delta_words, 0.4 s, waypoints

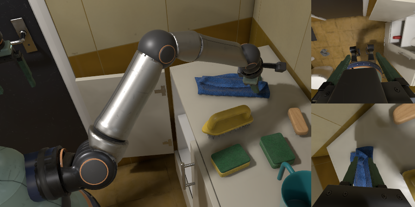R 253 787 758, 30 88 38, -29 46 -84, 32. L -459 602 642, 0 100 0, 98 0 21, 80. Camera 1686, -8 74 66, 99 11 0

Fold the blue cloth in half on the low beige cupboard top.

R right 2 down 11 away 3 tipaway 0 L right 0
